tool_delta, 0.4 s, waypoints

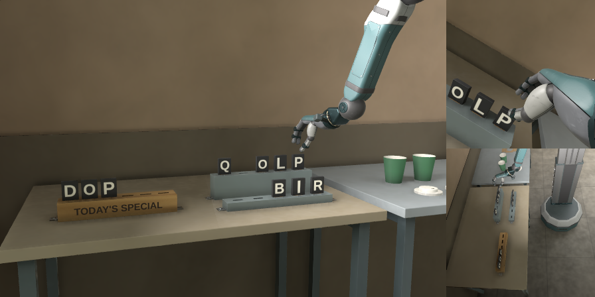R 252 192 1409, -38 87 31, -27 -42 87, 35, tips 15 22 125, 21 72 125, 4 72 126. Base. Camera 1153, 0 14 99, 100 0 0

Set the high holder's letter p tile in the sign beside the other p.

R496487530500500500485t500508500i500493500m500491500
